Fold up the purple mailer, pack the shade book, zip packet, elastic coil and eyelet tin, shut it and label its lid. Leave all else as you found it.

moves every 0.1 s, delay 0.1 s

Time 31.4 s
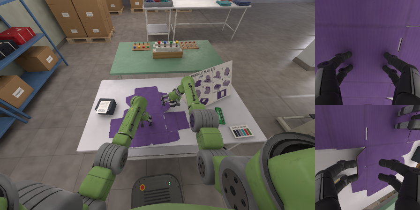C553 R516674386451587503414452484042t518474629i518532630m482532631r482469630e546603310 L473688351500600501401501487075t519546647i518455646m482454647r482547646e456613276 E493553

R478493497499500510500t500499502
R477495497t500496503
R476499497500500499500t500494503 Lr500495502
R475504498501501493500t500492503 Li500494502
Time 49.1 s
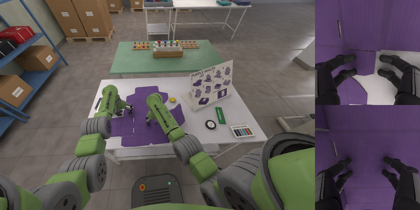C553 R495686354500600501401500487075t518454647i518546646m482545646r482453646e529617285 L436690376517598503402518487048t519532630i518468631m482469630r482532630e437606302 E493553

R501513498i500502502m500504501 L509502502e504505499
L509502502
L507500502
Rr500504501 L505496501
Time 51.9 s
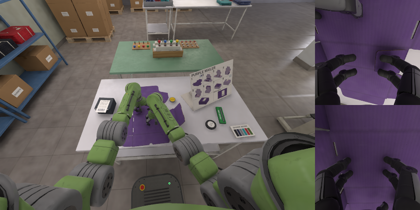C553 R495685353499600501401499487077t519454647i518546647m482547647r482454646e529617285 L473683380516598512402517490049t518533632i518468631m482468630r482532631e455607298 E493553

hold
Rr500506502 Lt501499500
L500501501
L495492500499500501500
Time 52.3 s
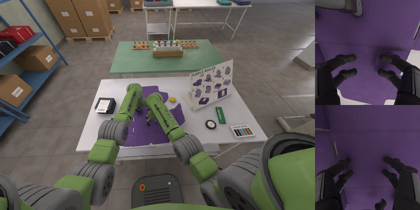C553 R495685353499600501401500487077t519454647i518546647m482547647r482454647e529617285 L473683381515598512402516490048t519533632i518468631m482468630r482532631e455607298 E493553

L485476498497499503500e496495499
L475465493496499503500e492494495
L467465486496500502500t499500500
Rr500506501 L462474475496500500500t499500499
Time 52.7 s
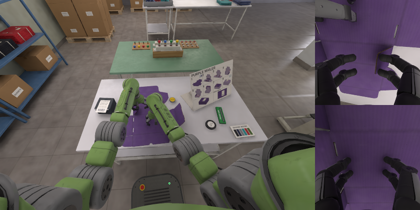C553 R495686353500600501401500487077t519454647i518546647m482546647r482454647e529617285 L464671377511599509401512488048t519532632i518468631m482468630r482532631e452606295 E493553

L458489461495500499500
L461501452494500498500
L468509448493500497500
L478514448493500497500
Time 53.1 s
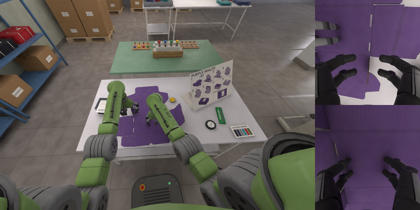C553 R495686354500600501401500487077t519454647i518546647m482546647r482454647e529617285 L448669358514599503402514487048t518532631i518468631m482468630r482532631e445609280 E493553

L487518449493501498500
L492520450493501499500
L493521450493500499500
L494521450493500499500
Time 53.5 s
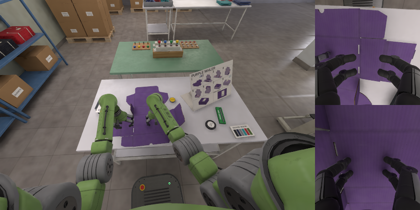C553 R495686354500600501401500487077t519454647i518546647m482546647r482454647e529617285 L444676338516599496402515487048t518532631i518468631m482468630r482532631e445613267 E493553

L494521450493500498500
Ri500503500r500506500 L496523458497500498500
L499524473505500499500
L502521487509500500500
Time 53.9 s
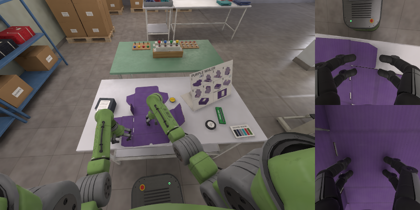C553 R495686354500600501401500487077t519454647i518546646m482546646r482454646e529617285 L442686318518598494402517486048t518532631i518468631m482468630r482532631e447617247 E493553

Rr500506501 L504515495508500500500
Ri500503501 L505509499505500500500
Rt500501500 L507504501
L509503501501500500500
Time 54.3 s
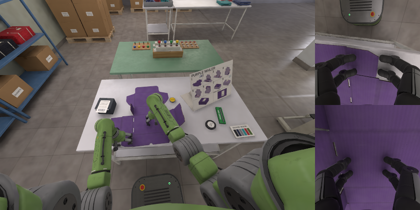C553 R495686354500600501401500487077t519454647i518546646m482546646r482454646e529618285 L444690317518598502402518488048t518532630i518468631m482468630r482532630e448619241 E493553

L510502502500500500500
L509501502
Ri500504502r500507501 L507497502t500495500
L506493502498500497500t500493499r500495500
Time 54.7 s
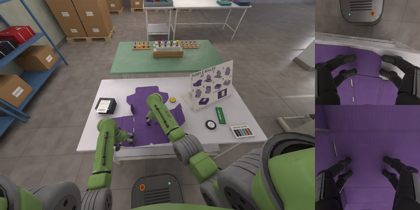C553 R495686354500600501401500487075t519454647i518545646m482545646r482453646e530618285 L447689317517599502402517488053t518537632i518468631m482468630r482536631e449619240 E493553

Rr500508501 L506490502496500495500t500492498r500494499
L506488503493499493500t500491498r500493499e497496516
Ri500506501m500501500r500509501 L506485504490499491500t500490498r500492499e495497523
Rm500501500 L507483505488499487500t500489497r500491499e493494529
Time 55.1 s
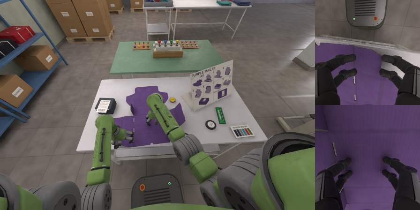C553 R495686354500600501401500486074t519454647i518544646m482545647r482452647e530617285 L447684316523597495404522486053t518537633i518468631m482468630r482536631e448618243 E493553

Ri500507501r500510501e500503499 L508482505487498484500r500490498e490490531
Ri500507501m500501500 L508481505488497482500t500501500r500487497
Re500505499 L511482504490497481500t500505501r500485497e490489524
Ri500508502e500506499 L515483504494497483500r500484497e493494515
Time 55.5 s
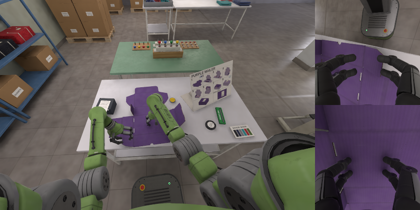C553 R495687354500600501401500486074t519454647i518545646m482546647r482453647e530618285 L450676317544588481411540476044t518528630i518468631m482468630r482538630e444614255 E493553

L518486504497497485500e496500506
Rr500510500 L521490504499498488500r500489501e500504501
Ri500509501r500511500 L523493504500499493500r500496503e502504499
L525496504499500498500r500501504
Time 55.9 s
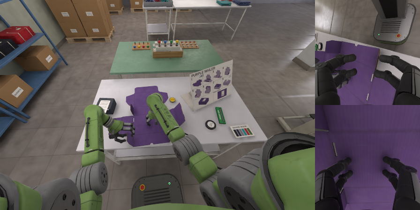C553 R495686354499600501401499486075t519454647i518546647m482546647r482454646e529618285 L458668319560578482421554471048t518532631i518468631m482468630r482520626e443613257 E493553

L525501504499502503500r500506505
L526507503498504508500r500509505
L528512503498505513500r500510504
Rr500509501 L529514504498506516500r500508502
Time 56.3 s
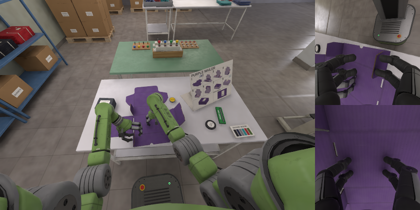C553 R495686354499600501401499486076t519454647i518546647m482546647r482454646e529618285 L468670320552582478416546473048t518532631i518468631m482468630r482527631e445613257 E493553

L528518503498506517500r500506501
L524521502498505516500r500504500
L519521502499504513500
Rr500508501 L513518502499503509500r500501499
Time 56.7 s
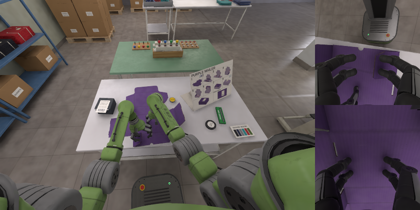C553 R495686354499600501401500486076t519454647i518546647m482546647r482454646e529618285 L478678320528592472405523480048t518532631i518468631m482468630r482534632e450615261 E493553

L508514501499502506500
L504510501500501503500r500499499
Lr500499499
Ri500508500 Lr500499499
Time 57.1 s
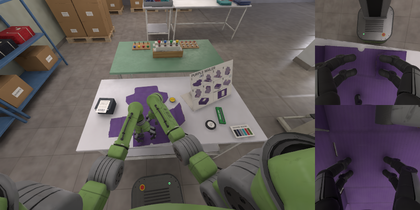C553 R495686354499600501401500486076t519454647i518546647m482546647r482454647e529618285 L481683320520593470403515482048t518532631i518468631m482468630r482534631e453617264 E493553

L499500501500500500500r500499500
Lr500499500
Lr500498500
Rm500499500
hold
L499501501
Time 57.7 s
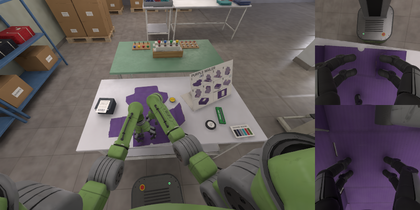C553 R495686354500600501401500486076t519454647i518546646m482546646r482454646e529618285 L481683321520593470403515482048t518532631i518468631m482468630r482532630e453617264 E493553

Ri500508501r500508501
hold
L500501501
hold
L498499501
L489486499501501502500
Rr500507501 L478472497503501504500
Ri500508502 L469466499503501504500
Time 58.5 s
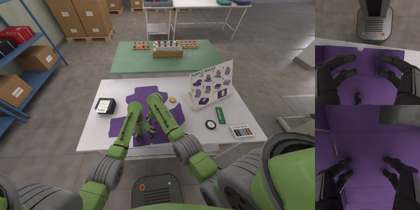C553 R495686354500600501401500486076t519454647i518546646m482546646r482454646e529618285 L480681320519594471402514483048t518532631i518468631m482468630r482531630e453616263 E493553

L463468505502501502500
L454479515504500501500
L446490522507500500500
L444498525509500500500
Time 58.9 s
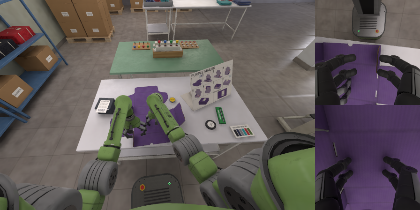C553 R495686354499600501401499486075t519454647i518546647m482546646r482454647e529618285 L464668323515596477402512484048t518532631i518468631m482468630r482531630e449611261 E493553

L445504524510500500500
L449512521509500501500
Ri500509501 L453519519507500501500
L456523518506500501500
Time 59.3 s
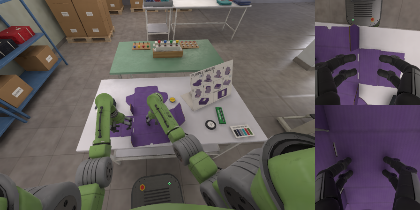C553 R495686354499600501401499486075t519454647i518546647m482546646r482454647e529618285 L441670333517598490402515486048t518532631i518468631m482468630r482531630e444615264 E493553

L457525517507500501500
Ri500509500 L458526516507500501500
L461526515506499501500
L474525510505499501500
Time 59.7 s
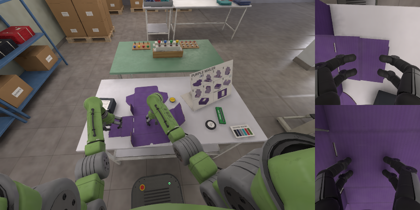C553 R495686354499600501401499486075t519454647i518546647m482546646r482454647e529618285 L423680340517599498402517487048t518532631i518468631m482468630r482531630e438621269 E493553

L489523505503500500500
L500517502
Rm500501500e500503499 L503511502501500500500e502510498
L506506501
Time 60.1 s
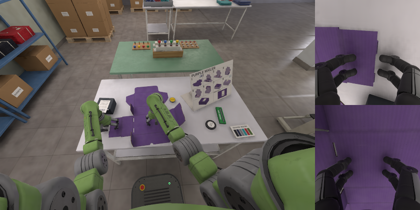C553 R495686354500600501401500486075t519454647i518546646m482546646r482454647e529618285 L417689343518598502402518488048t518532631i518468631m482468630r482531630e435625271 E493553

L508503501r500501501
Ri500509501 L508503501
L508502501
Ri500510501 L506499501500500498500
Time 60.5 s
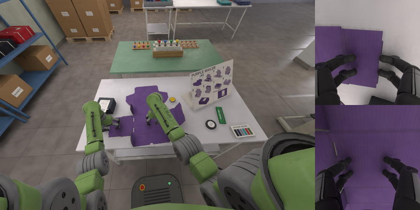C553 R495685354500600501401500486075t519454647i518546646m482546646r482454647e529617285 L419689343517599502402517488048t518532630i518468631m482468630r482532630e436625271 E493553

L505495501500500497500
L504492501500500496500
L504490501501500495500t500495499r500496499
Rr500508500 L504488501501500491500t500494499
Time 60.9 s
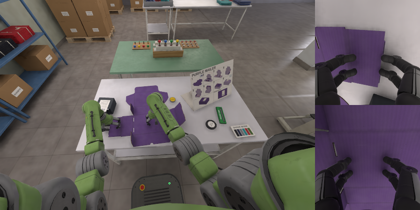C553 R495685354500600501401500486075t519454647i518545646m482546646r482453647e530617285 L420686343520598503403520488052t518536632i518468631m482468630r482535632e436624270 E493553

Ri500511501 L505486501501500487500t500493498r500495499
L506484501502500483500t501492498r500494498
L508482502502500481500r500493498
Ri500512501r500509501 L512482502502500480500t500491498r500493498
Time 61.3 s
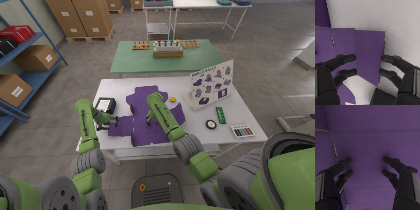C553 R495685354500600501401500486075t519454647i518545646m482546646r482453646e530617285 L421680343536593505407536489052t518536632i518468631m482468630r482535631e433620271 E493553

L515483502502500480500t500492498
L517485502502500481500t500493499r500495500
Ri500513501 L518488502501500482500
L517491502501500487500t500498502r500500502
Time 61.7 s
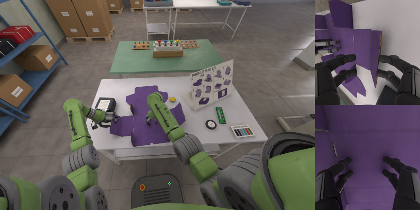C553 R495685354499600501401500486075t519454647i518545646m482546646r482453646e530617285 L425670344559581508420559491044t519529628i518468631m482468630r482528628e428616274 E493553

L516495502500500492500t500500503r500503503
L513502502500500497500t500502503r500504503
Ri500512500 L510508501500500501500t499503503r500506503
L508509501t499506503r500507503
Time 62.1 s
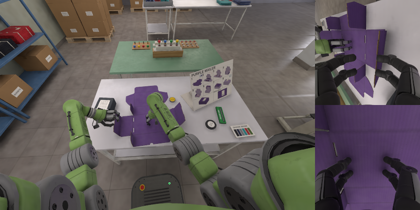C553 R495685354499600501401499486076t519454647i518546647m482546646r482454647e529617285 L431667345567573509427568491041t519525629i518468631m482468630r482526629e428615274 E493553

Lt499507504r500509504
Lt500505501r500504500
Lr500501499
Lr500499499
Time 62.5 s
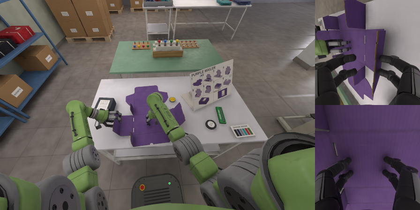C553 R495685354500600501401500486076t519454647i518547646m482546646r482455646e529617285 L433669345567574509426567491048t518532632i518468631m482468630r482533632e429616273 E493553

hold
L500503501499500501500
L504511501498500508500t500499500
Rr500507501 L507519501498500515500r500498499
